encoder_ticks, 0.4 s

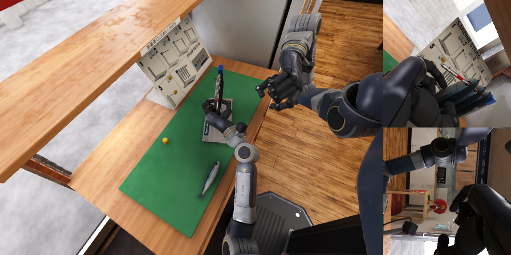R joints 57 61 -24 119 134 -91 -74, 300 -129 315, 49 70 -52, -68 68 27, 26, tips 16 19 106, 16 75 108, 7 43 74, -10 41 66, -21 39 60. L joints -18 25 -46 96 -46 -41 151, 471 -214 163, 37 -93 7, -93 -36 4, 14, tips 17 -27 107, 18 -66 108, 6 -45 63, -10 -43 56, -22 -42 51. Torso joints 465. Base. Camera 262 223 695, 36 -43 -83, -85 -51 -10
2700,2742,1772,3401,3573,1010,1206,26,16,19,106,16,75,108,7,43,74,-10,41,66,-21,39,60,1848,2330,1528,3137,1524,1583,3766,14,17,-27,107,18,-66,108,6,-45,63,-10,-43,56,-22,-42,51,465,0,0,2048

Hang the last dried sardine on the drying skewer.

2736,2774,1669,3517,3397,1176,1484,25,16,19,106,16,75,108,7,43,74,-10,41,66,-21,39,60,1855,2320,1527,3148,1525,1586,3759,26,16,-18,108,16,-76,107,6,-45,69,-10,-43,60,-21,-39,54,465,0,0,2048
